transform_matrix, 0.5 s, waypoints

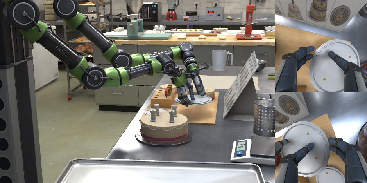R 677 228 102, 39 9 -92, -26 -94 -21, 38, tips 0 -27 145, 12 27 146, -12 29 147. L 721 364 103, 37 -16 -91, 9 -98 20, 38, tips 0 28 146, 12 -26 147, -12 -29 147. Base. Camera 849 -1681 656, -21 94 -26, 98 21 -2
right matrix: 0.882 -0.262 0.392 0.677 -0.321 -0.942 0.092 0.228 0.345 -0.207 -0.915 0.102; gripper: 0.038; thumb: 0.000 -0.027 0.145; index: 0.012 0.027 0.146; middle: -0.012 0.029 0.147
left matrix: 0.924 0.088 0.373 0.721 0.156 -0.975 -0.156 0.364 0.350 0.202 -0.915 0.103; gripper: 0.038; thumb: 0.000 0.028 0.146; index: 0.012 -0.026 0.147; middle: -0.012 -0.029 0.147
base: 0.000 0.000 0.000

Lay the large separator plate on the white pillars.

right matrix: 0.881 -0.266 0.391 0.646 -0.325 -0.941 0.094 0.132 0.343 -0.209 -0.916 0.166; gripper: 0.023; index: 0.012 0.026 0.147; middle: -0.012 0.016 0.144
left matrix: 0.925 0.088 0.369 0.688 0.157 -0.974 -0.162 0.266 0.346 0.208 -0.915 0.166; gripper: 0.023; thumb: 0.000 0.027 0.145; middle: -0.012 -0.016 0.144
